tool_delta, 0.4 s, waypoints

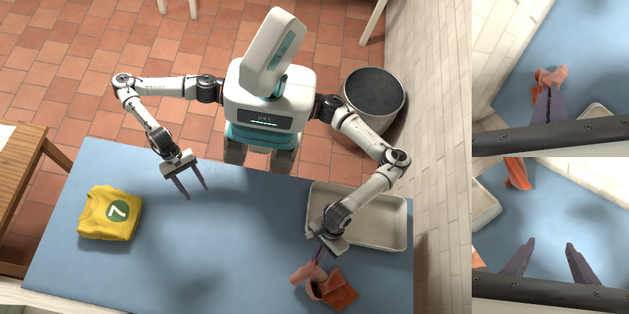R -138 1255 414, 42 77 -48, -88 20 -44, 65. L 288 1227 161, -7 93 -36, -55 27 79, 4. Base. Camera 1536, 1 91 41, 100 -1 0

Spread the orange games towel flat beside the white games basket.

R504491497510512487503 L531506441508506522502 B500500500
